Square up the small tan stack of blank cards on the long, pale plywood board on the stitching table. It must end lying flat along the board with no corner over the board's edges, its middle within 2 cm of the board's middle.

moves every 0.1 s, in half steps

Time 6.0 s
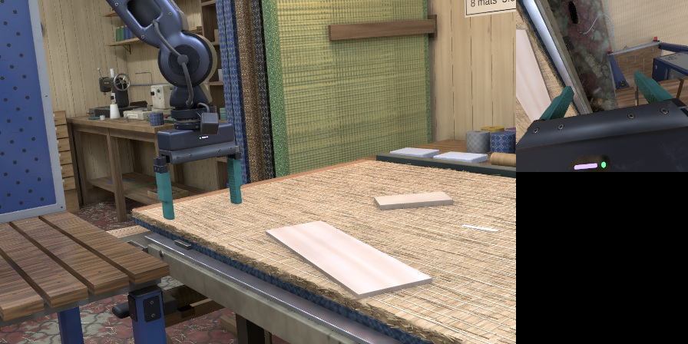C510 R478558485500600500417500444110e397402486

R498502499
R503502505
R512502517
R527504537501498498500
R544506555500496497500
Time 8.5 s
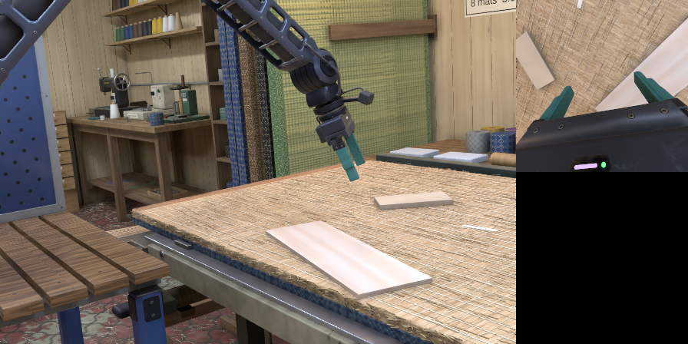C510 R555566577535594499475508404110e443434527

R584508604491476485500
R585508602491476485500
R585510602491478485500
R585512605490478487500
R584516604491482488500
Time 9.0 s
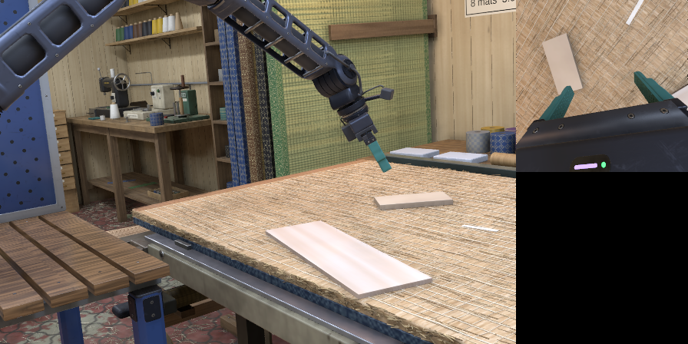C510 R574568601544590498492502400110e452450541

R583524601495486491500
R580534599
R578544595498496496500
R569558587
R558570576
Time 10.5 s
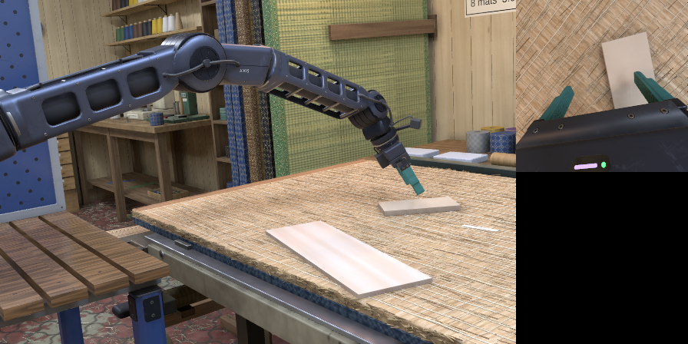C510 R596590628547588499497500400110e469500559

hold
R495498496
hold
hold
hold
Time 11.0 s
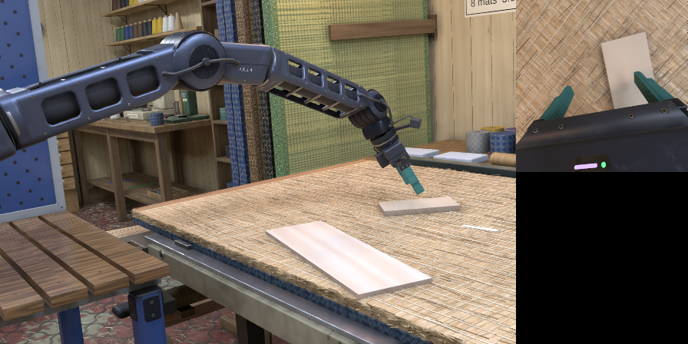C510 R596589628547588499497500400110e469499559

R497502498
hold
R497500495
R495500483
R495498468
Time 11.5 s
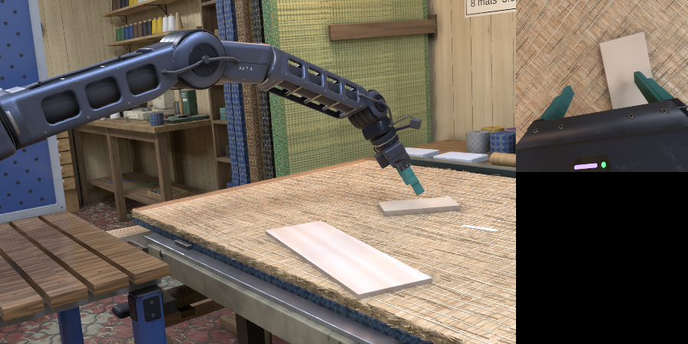C510 R596590627547588499497500400110e468498559

R494498449
R494496437
R491506437
R492516448
R493528469
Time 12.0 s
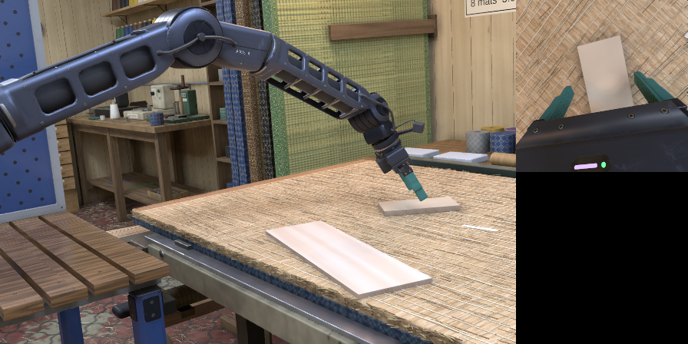C510 R595591615547588499498500400110e468488553

R497532485
R497536495
R497532498
R498520499
hold
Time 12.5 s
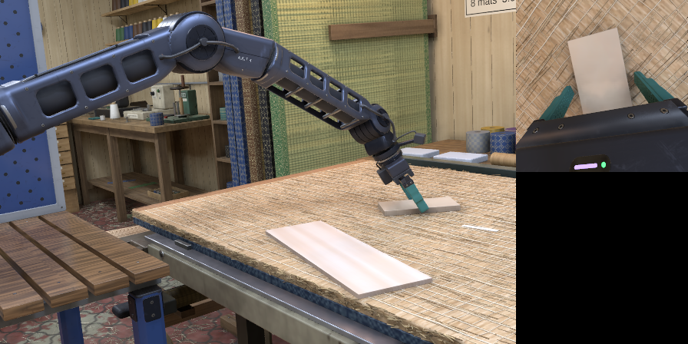C510 R595597614547588499497500400110e469490554

hold
hold
R497500498500500500466
hold
R498500499
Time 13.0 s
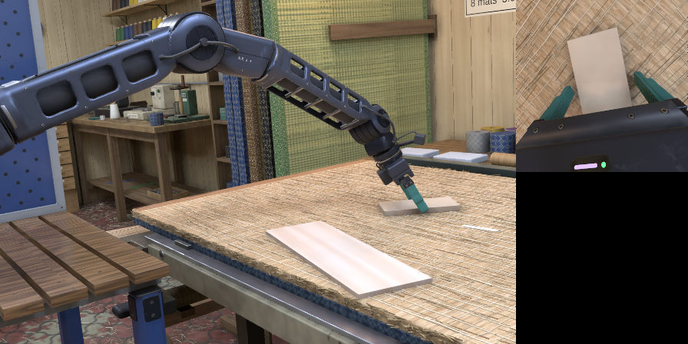C510 R595597614547588499497500400110e469491554

hold
hold
hold
hold
hold
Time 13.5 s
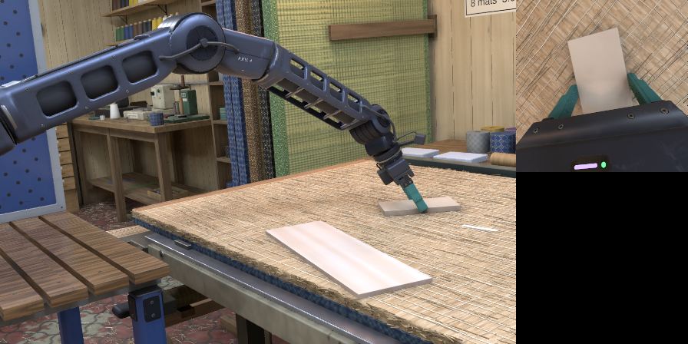C510 R595597614547588499497500400089e469491554

R497484498
R495466496
R490440487500504500500
R480424474500510500500
R461422452500522500500
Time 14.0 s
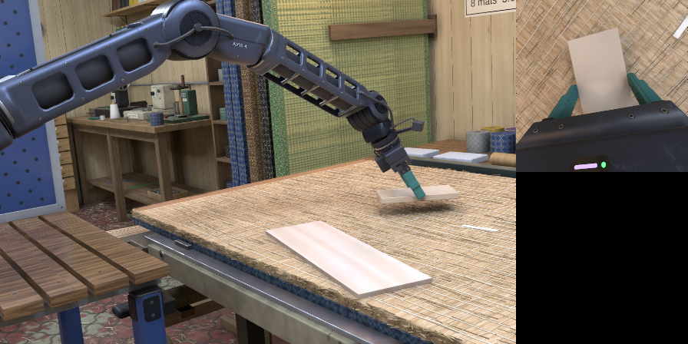C510 R593587611547588497494500400089e467484552

R443436430500534500500
R430458414500542500500
R426476406500546500500
R424490402499548502500
R423496404499548502500
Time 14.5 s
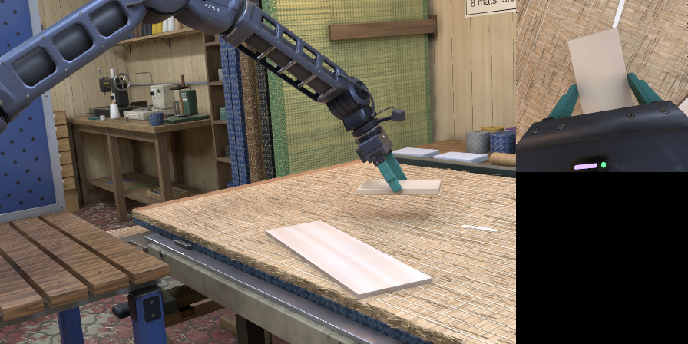C510 R578580593544588483463500407089e456464553

R423500404499548502500
R420502404500548500500
R421502403500548500500
R420500404500548500500e472470503
R420500404499548502500
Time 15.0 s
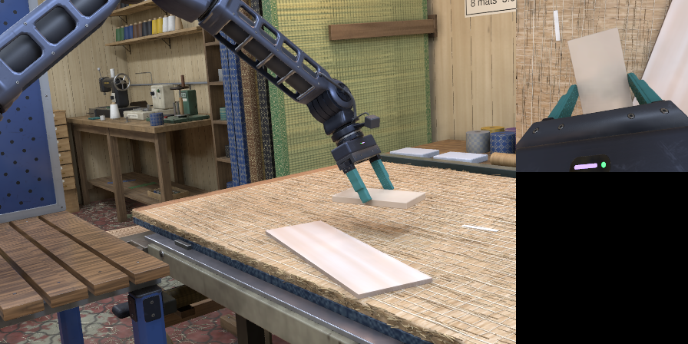C510 R562580572535588469433501426089e445453555

R420500404499548502500
R420502404499548502500
R420502404500548500500
R419508406500548500500
R420514407500544500500
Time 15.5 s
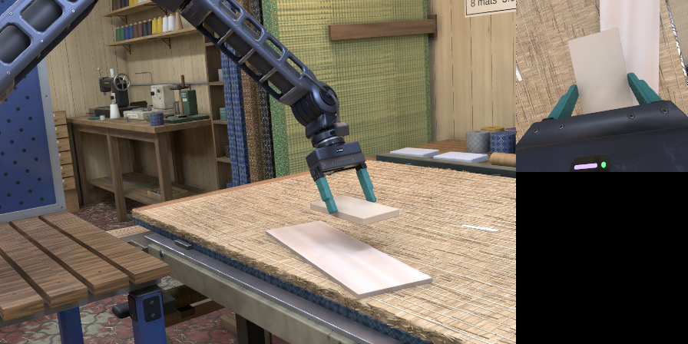C510 R544580552522588459411501454089e439445553

R427528412499534502500
R438540426499522502500
R457548451499512502500
R477546474
R492530491
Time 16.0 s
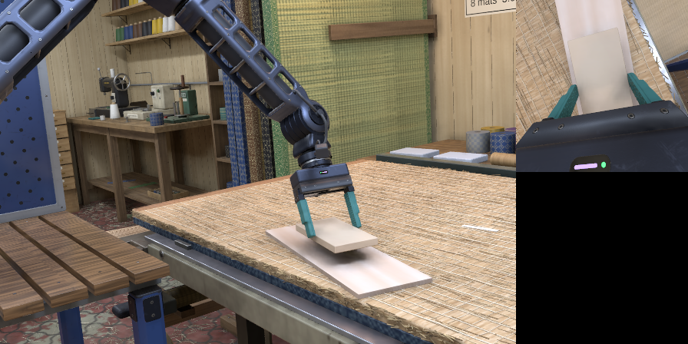C510 R534589540515588456406500467089e438445554

hold
R497504498
hold
hold
R498512499
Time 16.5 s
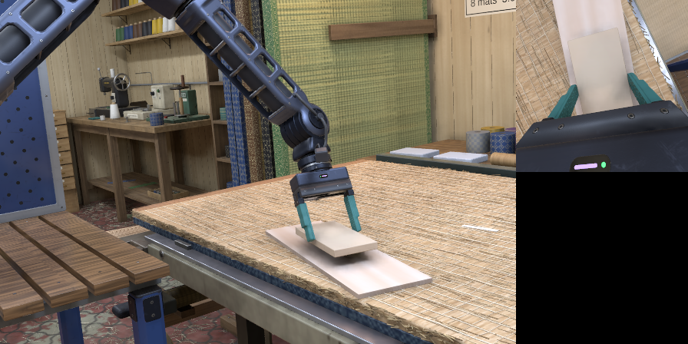C510 R534590539515588456406500467089e438446554

R498522499
R498530499
R500528500
hold
hold
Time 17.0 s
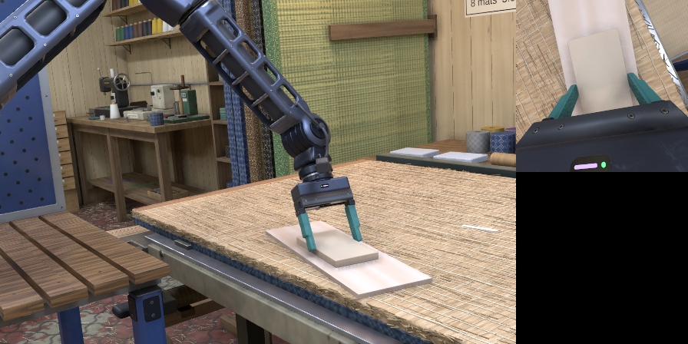C510 R534595539515588456406500467089e440449556

R497502500
hold
hold
hold
R498502499
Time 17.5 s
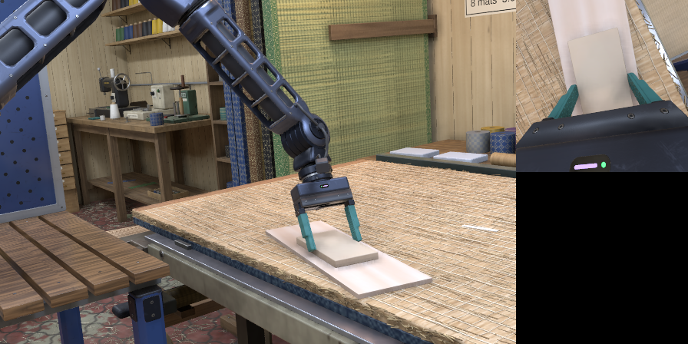C510 R534595540516588455406500467089e440449556

hold
hold
R498504499501500498521
hold
hold
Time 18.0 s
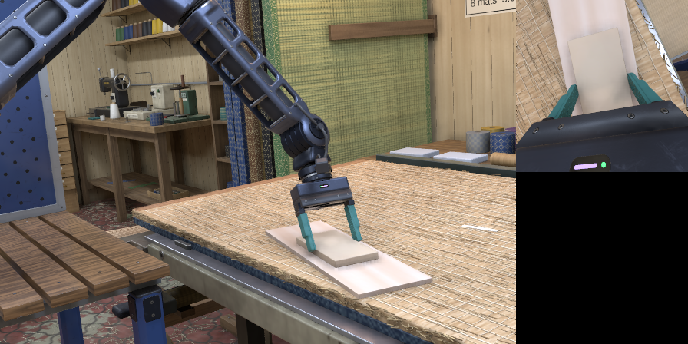C510 R534595540516588456406500467097e440449556

hold
hold
hold
R498494499
R498482499
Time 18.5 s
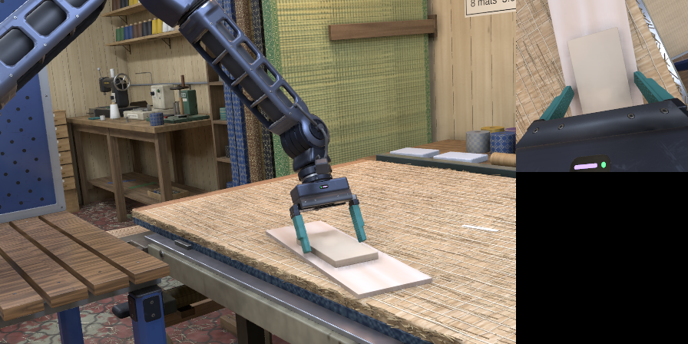C510 R534595539516588456406500467110e440449556

R498462499
R498442499
R500422500
R500406500
R498402499
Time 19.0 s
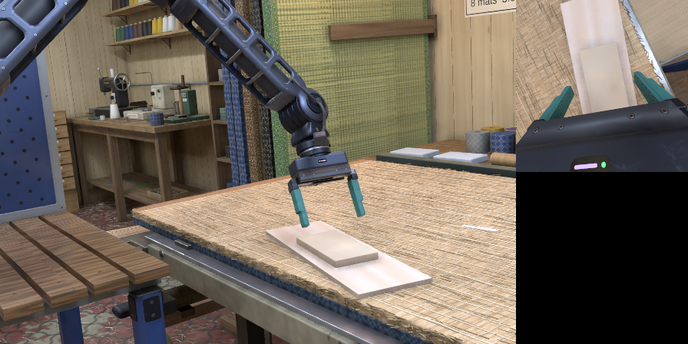C510 R534580540516588456406501466110e435441552

R498408499
R498424499
R498442499
R498462499
hold
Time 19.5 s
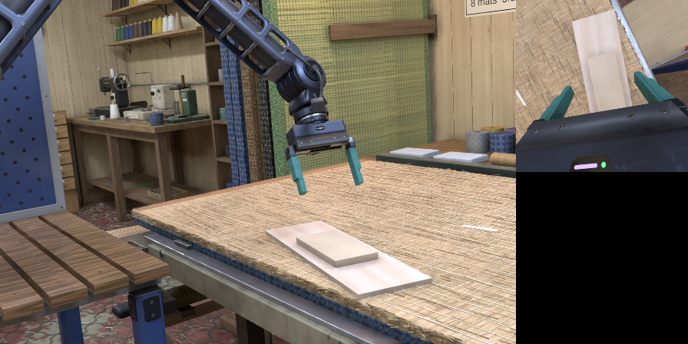C510 R534566539516588456406501466110e429433547

hold
hold
hold
hold
hold
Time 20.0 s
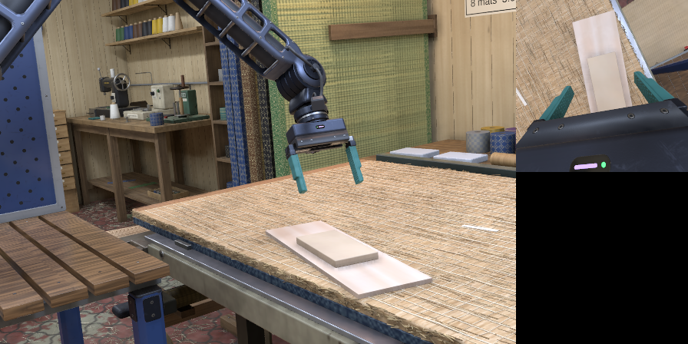C510 R534565540516588456406500467110e428432547

hold
hold
hold
hold
hold
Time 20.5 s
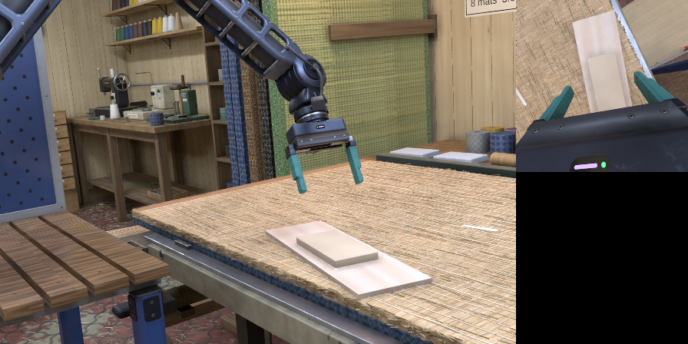C510 R534565540516588456406500467110e428432547

hold
hold
hold
hold
hold
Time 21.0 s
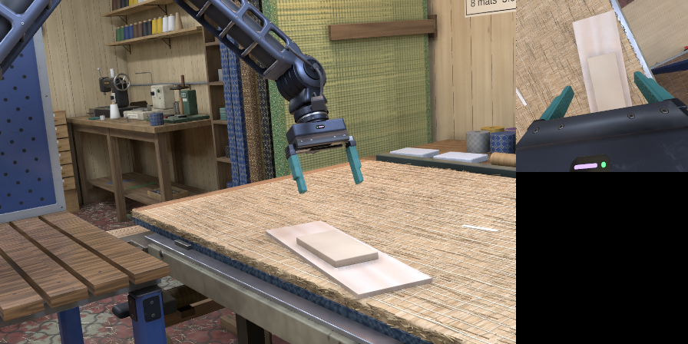C510 R534565539516588456406500467110e428432547

done
